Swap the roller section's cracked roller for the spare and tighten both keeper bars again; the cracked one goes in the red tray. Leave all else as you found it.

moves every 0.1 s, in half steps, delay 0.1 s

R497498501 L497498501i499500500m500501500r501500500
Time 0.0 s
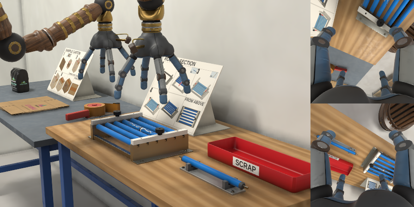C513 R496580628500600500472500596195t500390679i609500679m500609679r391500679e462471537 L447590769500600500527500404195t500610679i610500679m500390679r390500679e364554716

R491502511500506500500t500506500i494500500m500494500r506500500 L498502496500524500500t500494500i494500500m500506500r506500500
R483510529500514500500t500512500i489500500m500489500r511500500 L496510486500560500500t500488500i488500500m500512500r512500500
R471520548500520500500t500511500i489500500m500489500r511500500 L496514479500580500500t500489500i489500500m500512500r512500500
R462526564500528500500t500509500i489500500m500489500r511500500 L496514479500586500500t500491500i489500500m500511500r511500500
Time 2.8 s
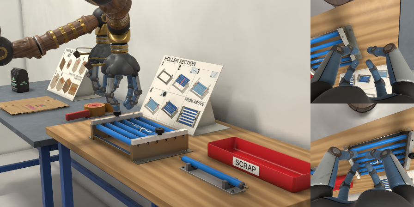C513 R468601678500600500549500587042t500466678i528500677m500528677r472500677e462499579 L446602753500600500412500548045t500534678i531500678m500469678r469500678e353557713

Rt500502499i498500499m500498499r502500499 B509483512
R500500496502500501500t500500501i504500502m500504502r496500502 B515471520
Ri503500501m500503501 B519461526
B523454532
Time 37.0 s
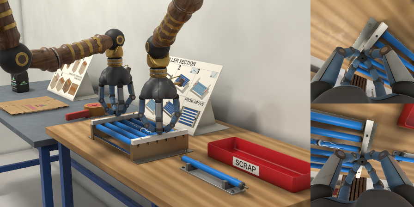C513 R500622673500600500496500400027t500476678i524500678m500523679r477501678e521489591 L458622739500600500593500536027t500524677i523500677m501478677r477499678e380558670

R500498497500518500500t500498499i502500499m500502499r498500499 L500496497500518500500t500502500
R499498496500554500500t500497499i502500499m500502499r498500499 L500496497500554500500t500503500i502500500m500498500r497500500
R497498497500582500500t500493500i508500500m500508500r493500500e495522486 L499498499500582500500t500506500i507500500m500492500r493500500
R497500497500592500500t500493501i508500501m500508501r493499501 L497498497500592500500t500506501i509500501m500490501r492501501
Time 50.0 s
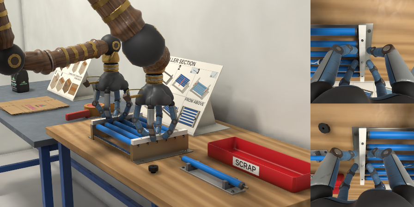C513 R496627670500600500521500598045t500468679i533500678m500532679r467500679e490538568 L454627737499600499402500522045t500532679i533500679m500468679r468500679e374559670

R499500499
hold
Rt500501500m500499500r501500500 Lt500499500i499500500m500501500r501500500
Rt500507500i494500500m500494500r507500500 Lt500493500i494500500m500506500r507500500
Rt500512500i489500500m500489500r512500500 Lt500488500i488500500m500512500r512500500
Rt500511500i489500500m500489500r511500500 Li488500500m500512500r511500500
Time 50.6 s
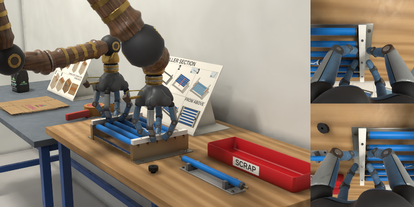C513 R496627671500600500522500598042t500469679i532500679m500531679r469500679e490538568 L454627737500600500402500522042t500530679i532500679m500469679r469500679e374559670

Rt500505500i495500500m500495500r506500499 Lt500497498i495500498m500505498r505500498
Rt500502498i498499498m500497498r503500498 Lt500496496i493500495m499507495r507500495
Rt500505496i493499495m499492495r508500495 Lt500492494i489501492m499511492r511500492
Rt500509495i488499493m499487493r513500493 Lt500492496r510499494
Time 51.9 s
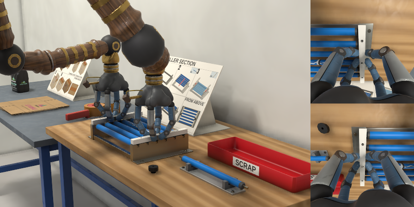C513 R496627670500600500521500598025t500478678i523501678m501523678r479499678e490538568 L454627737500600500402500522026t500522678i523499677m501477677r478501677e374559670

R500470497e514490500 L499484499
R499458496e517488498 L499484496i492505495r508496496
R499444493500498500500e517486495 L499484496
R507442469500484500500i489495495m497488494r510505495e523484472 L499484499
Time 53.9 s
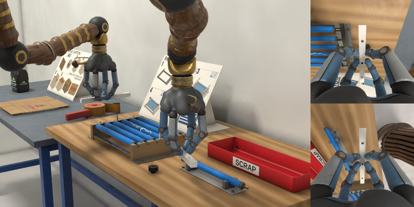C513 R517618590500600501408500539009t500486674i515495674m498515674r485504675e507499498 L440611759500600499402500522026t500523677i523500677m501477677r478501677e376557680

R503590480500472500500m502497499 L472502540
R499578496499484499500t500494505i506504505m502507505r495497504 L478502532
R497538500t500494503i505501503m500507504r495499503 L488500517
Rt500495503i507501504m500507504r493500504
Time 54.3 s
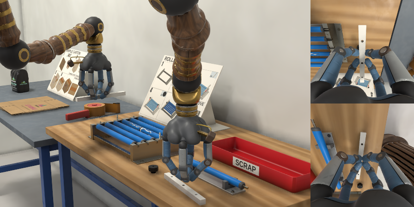C513 R518636586500600500402500522013t500483677i516500676m500516676r485500676e507504502 L435612767500600499402500522026t500523677i523500677m501477677r478501677e376556683

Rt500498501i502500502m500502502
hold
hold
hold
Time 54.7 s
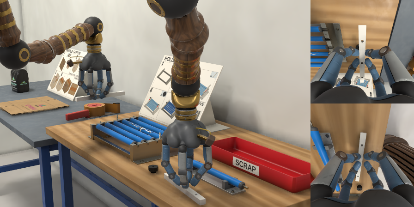C513 R518635586500600500402500522020t500480679i520500679m500520679r480500678e507504502 L435611767500600500402500522026t500523677i523500677m501477677r478501677e376556683

R499472501t500495500i506500500m500505500r494500500
R497444500t500489500i511500500m500511500r489500500 Lt500492496i492507497m494508496r508494496
R496422504t500489500i512500500m500512500r488500500
R492410515
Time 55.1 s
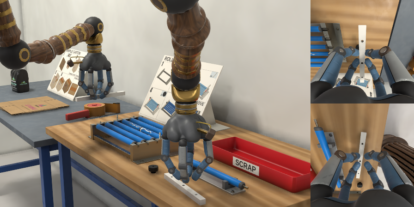C513 R518629586500600500402500522029t500475679i524500679m500524678r476500678e508500500 L435612767500600500402500522026t500523677i523500677m501477677r478501677e376556683

R486414541
R480430566
R475458587
R469482598
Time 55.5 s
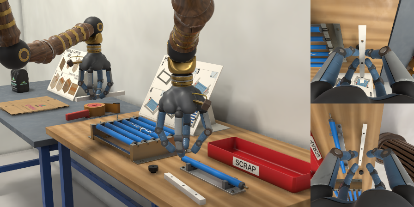C513 R516612594501600501403501522044t500468679i532500679m500532679r468500678e513493502 L435611767500600500402500522026t500522677i523500677m501477677r478500677e376556683

R467496602
R469498601
R469498601
R469500598
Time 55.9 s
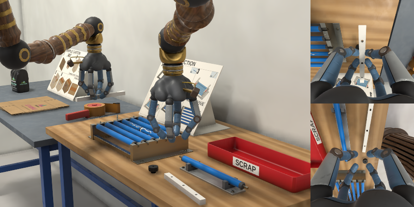C513 R510610617500600500403500522044t500468679i532500679m500532679r468500678e518500520 L435612767500600500402500522026t500522677i523500677m501477677r478500677e376556683

R469500598
R470500600 Li492507496m493508496
R470500600
R469500598
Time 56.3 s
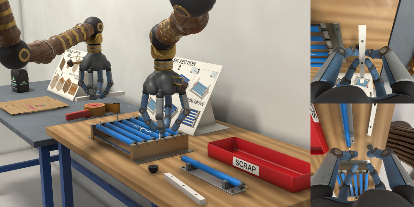C513 R502610642500600499403500522044t500468679i532500679m500532679r468500678e519508547 L435612767500600500402500522026t500522677i523500677m501477677r478500677e376556682

R470498600
R469498598
R470500597
R472500598e480502601
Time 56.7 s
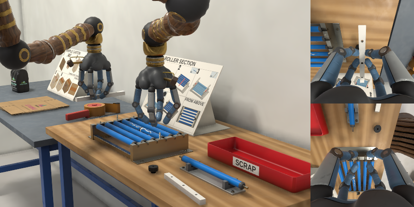C513 R497610662500600499403500522044t500468679i532500679m500532679r468500678e517510564 L435612767500600500402500522026t500522677i523500677m501477677r478500677e376556682

R472500598e477496601
R472498598e472496601
R470498597e466496598
R472498595e460494598
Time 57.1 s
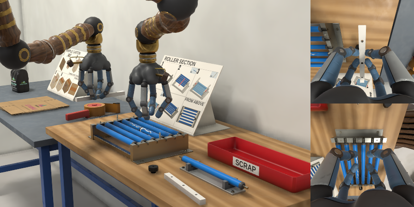C513 R490610687500600499403500522044t500468679i532500679m500532679r468500678e509510592 L435612768500600500402500522026t500522677i523500677m501477677r478500677e376556682

R475500593e456492593
R476504583e455492586
R484518556
R494528528
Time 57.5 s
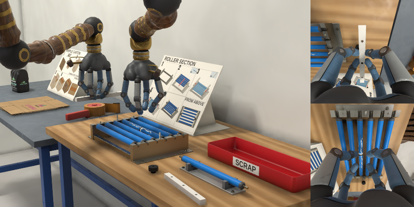C513 R484611705500600499403500522044t500468679i532500679m500532679r468500678e502509608 L435612768500600500402500522026t500522677i523500677m501477677r478500677e376556682

R498520507
hold
hold
hold
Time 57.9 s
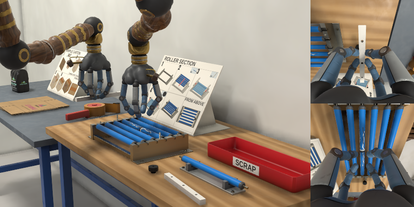C513 R483616709500600499403500522044t500468679i532500679m500532679r467500678e498510612 L435612767500600500402500522026t500522677i523500677m501477677r478500677e376556682

R500522497t500502500i497500500m500498500r502500500
R500544497t500505500i495500500m500495500r504500500
R499550496i495500500
R502546496m500496500r504500500
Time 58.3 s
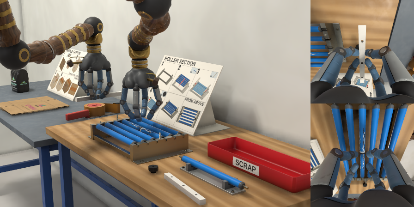C513 R483622709500600500402500522039t500471679i529500679m500530679r470500679e494513613 L435612768500600500402500522026t500522677i523500677m501477677r478500677e376556682

R500534497t500502499i495500498m500496498r504500499 Lt501492496m493508496r508493496
R500520497t500507497i488500495m500489495r511500495
R499514496t500501500i498500500m500498500r501500500
R499512496t500504499i494500498m500494498r505500498
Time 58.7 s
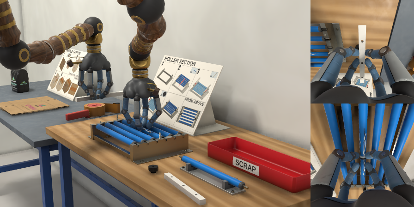C513 R484629709500600500402500522030t500475678i524500677m500524677r475500677e491515614 L435612768500600500402500522026t500522677i523500677m501477677r478500677e376556682

R500508497t500496502i505499502m499505503r496500503
Ri505499502r497500502
Rt500496502i506498503m498506503r496500503
Rt500496502i504498502r496500502
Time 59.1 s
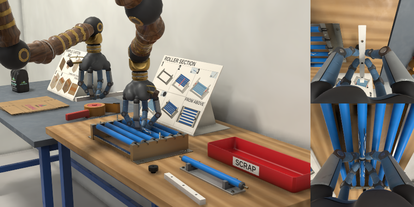C513 R483630709500600500402500522030t500475678i525501678m501525678r476500678e490515615 L435612767500600500402500522026t500522677i523500677m501477677r478500677e376556682

Ri504499502m499504502
Rt500499500i499500499m500499499r500501500
Rt500506497i490500495m500490495r509500496
Rt500511495i482500491m500482491r516500492
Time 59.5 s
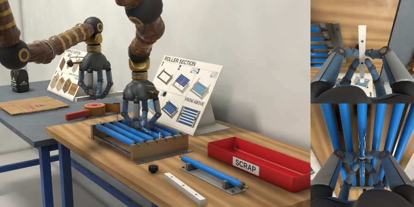C513 R483630709500600500402500522031t500475678i526500679m500526679r476500678e490515614 L435612767500600500402500522026t500522677i523500677m501477677r478500677e376556682

Rt500512494i480500490m500480490r518500491
Ri483498491m498483491
Rm496486493r513504493
Rt500510495i486495493
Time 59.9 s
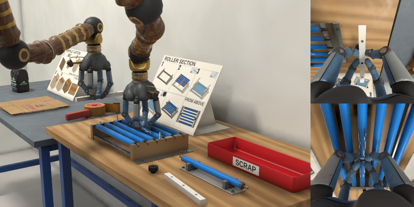C513 R483631709500600500402500522022t500478677i520503676m503520676r481497676e490516615 L435612767500600500402500522026t500522677i523500677m501477677r478500677e376556682

Rr512505493
Ri487494493m495486493
R500498497
R500490497i487493493m494486493r512506493
R500480497e510488502
R502468496t500506497i492492496m493493496r507507497e516484499
R499458496t500507497i492491496m493492496r508507496e517484498
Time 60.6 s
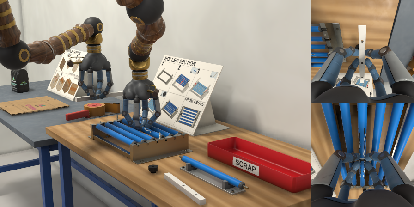C513 R483629709500600500403500522022t500478677i520503676m502520677r481497676e491515614 L435612768500600500402500522026t500522677i523500677m501477677r478500677e376556682

R499440496i493491496m493493496r507508496e523478495
R503424494t500508496i490490495m494490495r510508495e531472490
R520422484t500510494i488490493m493488493r511508493
R541432467t500511493i486490492m493486492r513508492
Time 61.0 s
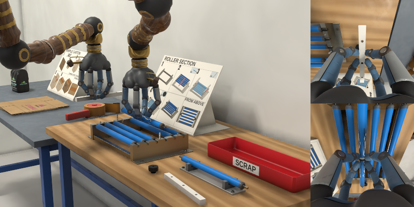C513 R484614709501600501402501522023t500478677i520502677m502521677r480498676e500509609 L435612767500600500402500522026t500522677i523500677m501477677r478500677e376556682

R558458451i486489492
R571484441m492486492
R575496437r513509492e534494446
R575498437e533490447
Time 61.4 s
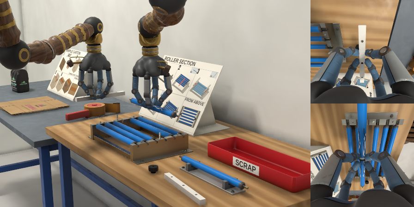C513 R498607698501600501402500522022t500478677i520502677m502520677r480497676e510507596 L435612767500600500402500522026t500522677i523500677m501477677r478500677e376556682

R574498439i487488492e528492448
R574500439
R574498439
R574498439m491487492r514510492
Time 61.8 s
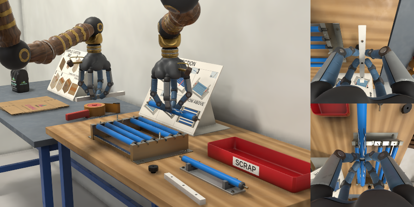C513 R515607685500600500402500522022t500478677i520502677m502520677r480498676e516506583 L435612768500600500402500522026t500522677i523500677m501477677r478500677e376556682

R575500437e518490455
R575500437e517488457
R574498439m490487492r514511492e514490459
R573498440e511492462
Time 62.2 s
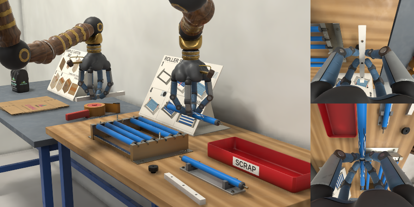C513 R530608673500600500402500522022t500478677i520502677m502521677r480498676e519504574 L435612767500600500402500522026t500522677i523500677m501477677r478500677e376556682

R574498439e509492466
R574500439e509492469
R574500439e508492473
R574498439m489486492r514512491e506492475
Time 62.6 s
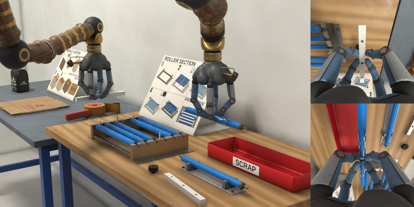C513 R549608659500600500402500522022t500478677i520502677m502521677r480498676e522502562 L435612767500600500402500522026t500522677i523500677m501477677r478500677e376556682

R573496440e506492480
R573498440e506492483
R573498440e506492489
R573500440t501511494m488486492r515513491e504494493
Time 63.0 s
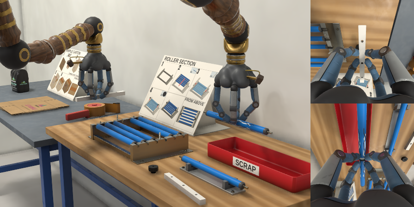C513 R564608647500600500402500522022t500478677i520502677m502521677r480498676e523500557 L435612767500600500402500522026t500522677i523500677m501477677r478500677e376556682

R568512444e501500504
R558526451
R536536469
R512538486
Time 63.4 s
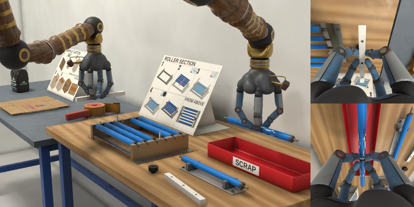C513 R579611635500600500402499522022t500478676i520502677m502521677r480498676e523500556 L435612767500600500402500522026t500522677i523500677m501477677r478500677e376556682

R500524497
hold
hold
hold
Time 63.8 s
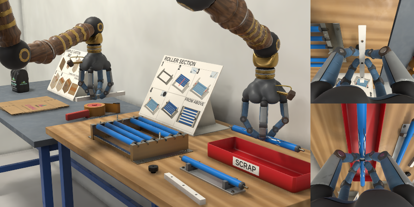C513 R581617633500600500402500522022t500479676i520502677m502521677r480498676e522503558 L435612767500600500402500522026t500522677i523500677m501477677r478500677e376556682

hold
hold
R496524498 Lt501492496i491508495r507494497
R493552498
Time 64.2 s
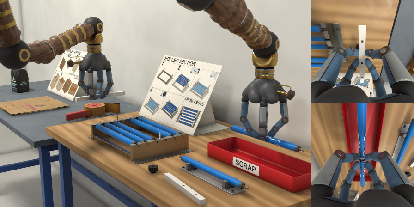C513 R582618633500600500402500522022t500478676i520502677m502521677r480498676e522503558 L435612767500600500402500522026t500522677i523500677m501477677r478500677e376556682

R490572498
R494576500
R496566498
R496546498
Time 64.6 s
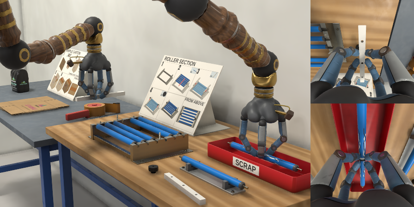C513 R581634633499600500402499522022t500479676i520502677m502521677r480498676e517510568 L435612767500600500402500522026t500522677i523500677m500477677r477500678e376556682

R497528497
R494516497
R496506498
hold
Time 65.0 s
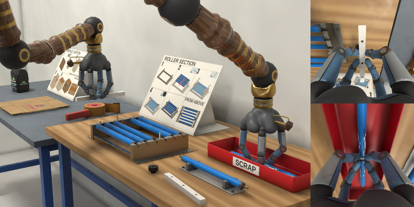C513 R581640633500600500402500522022t500479676i520502677m502521677r480498676e513513576 L435612767500600500402500522026t500522677i523500677m500477677r477500678e376556682

R497498497500500500500
hold
hold
R497496497
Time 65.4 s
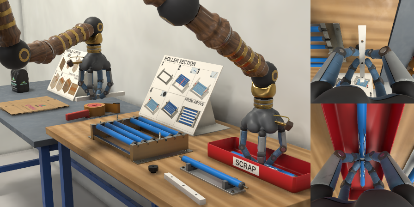C513 R581640633500600500402500522022t500479676i520502677m502521677r480498676e512513577 L435612767500600500402500522026t500522677i523500677m500477677r477500678e376556682

Lt501492496i492507496r508493496
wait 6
Rt501511494i487490493m490486492r514510492
R494498497t500505497i494496497m496493497r507504497
R494498497500498500500t500499500i501500500m500501500r499500500
hold
Rt500498500i502499500m499502500r498500500
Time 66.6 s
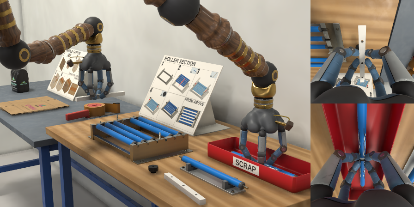C513 R581640633500600500402500521023t500478677i521503677m502521677r480498676e512513577 L435612767500600500402500522026t500522677i523500677m500477677r477500678e376556682

Rt500498500i502499500m499502500r497501500
R494494497t500497500i504499500m499504500r496501500
R496480498t500497500m499504500r496501500
R497460497t500497500
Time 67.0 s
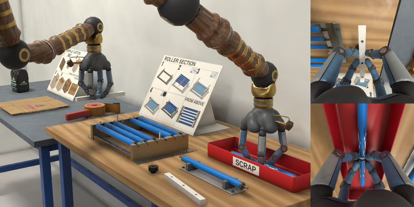C513 R581640633500600500402500521028t500475677i523503677m502523677r478498676e513513577 L435612767500600500402500522026t500522677i523500677m500477677r477500678e376556682

R499434496500502500500t500498501i503499501m499503501r496501502
R495418494t500498501i504498501m499504501r495501502
R485410492t500498502i504498502m498504502r495502502e527466436
R471412486t500498501e525466430
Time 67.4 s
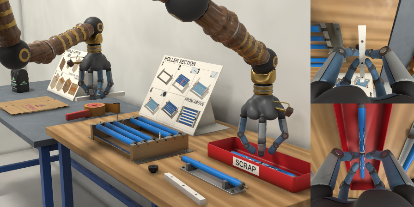C513 R580625633501600500402501522036t500472678i528501677m501528677r472499678e519507559 L435612767500600500402500522026t500522677i523500677m500477677r477500678e376556682

R446438474t500498501i502500501r498501501e509484422
R420470462e493504419
R409490456i501500500e482514423
R407500456m500501500e478516430
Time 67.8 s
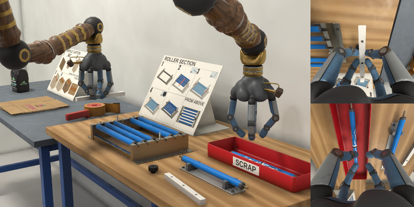C513 R567614627501600500402501522040t500470679i530500679m500530679r470500679e519506538 L435612767500600500402500522026t500522677i523500677m500477677r477500678e376556682

R407504456e475516436
R408506458e473516440
R413516461
R423526465
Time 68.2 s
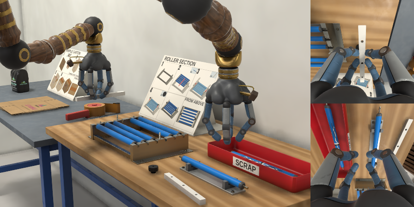C513 R550614618501600500402501522041t500470679i530500679m500531679r470500679e514509525 L435611767500600500402500522026t500522677i523500677m500477677r477500678e376556682

R451534477
R478536491
R490524498
hold
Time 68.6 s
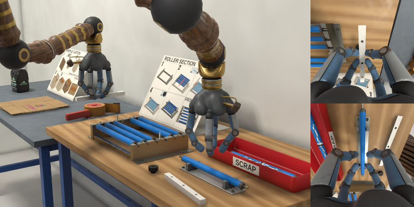C513 R538621613500600500402500522041t500470679i530500679m500531679r470500679e509513520 L435611767500600500402500522026t500522677i523500677m500477677r477500678e376556683

hold
Lr509493495
hold
hold
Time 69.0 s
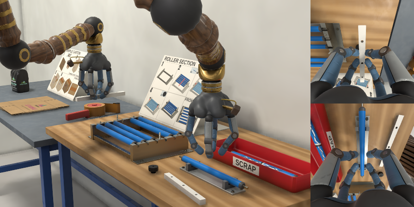C513 R538622613500600500402500522041t500470679i530500679m500531679r470500679e509514520 L435612767500600500402500522026t500522677i523500677m500477677r478500677e376556682

hold
R499498501
hold
hold
